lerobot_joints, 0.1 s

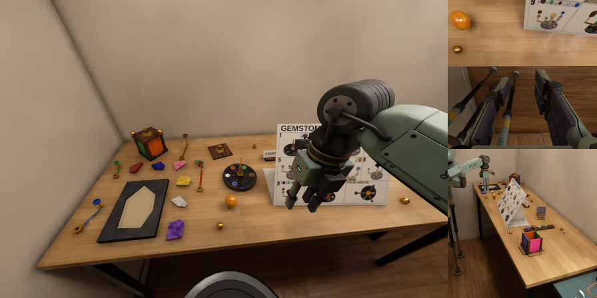R joints 105 109 -55 129 -52 103 23, 470 -159 182, 0 0 -100, 19 -98 0, 40. Torso joints 592. Base. Camera 241 9 514, 78 8 -62, 10 -99 0
{"j1.pos": 105.0, "j2.pos": 109.3, "j3.pos": -54.9, "j4.pos": 128.6, "j5.pos": -52.4, "j6.pos": 102.7, "j7.pos": 23.1, "grip.pos": 33, "t1.pos": 592.0, "forward.pos": 0.0, "left.pos": 0.0, "turn_left.pos": 0.0}

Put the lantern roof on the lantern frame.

{"j1.pos": 99.1, "j2.pos": 111.5, "j3.pos": -56.5, "j4.pos": 127.9, "j5.pos": -52.1, "j6.pos": 100.6, "j7.pos": 33.0, "grip.pos": 33, "t1.pos": 591.1, "forward.pos": -0.1, "left.pos": 0.2, "turn_left.pos": 0.0}
